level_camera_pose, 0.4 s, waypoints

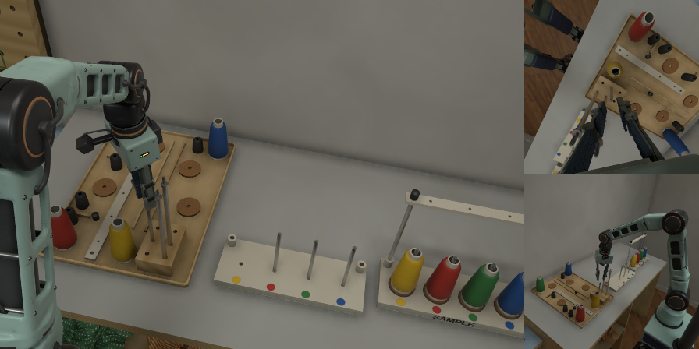R -181 829 733, 6 100 2, -57 2 82, 26. Base. Camera 1028, 4 72 69, 100 -6 0
R455707433506600502443502582026 B500500500

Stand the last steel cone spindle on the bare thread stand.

R455718433506600503443501582025
